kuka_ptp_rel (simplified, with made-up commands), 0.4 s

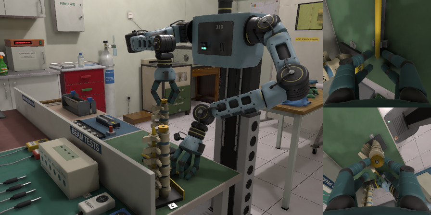R joints 79 19 -88 101 80 -91 -66, 406 1 236, 0 0 -100, -85 53 0, 23, tips 19 -20 132, 19 20 134, -19 27 131, -19 -27 131. L joints 39 45 -79 97 19 -56 73, 494 195 24, 50 2 -87, -87 -4 -50, 19, tips 19 18 131, 19 -17 131, -19 -17 131, -19 17 131. Torso joints 817. Base. Camera 1064 781 484, -61 -74 -26, -77 64 0

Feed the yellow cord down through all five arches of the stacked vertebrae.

R: PTP_REL {A1 -2.84, A2 2.60, A3 3.06, A4 1.05, A5 -1.96, A6 -1.94, A7 48.38}
R: GRIP(8.9)
L: GRIP(19.1)
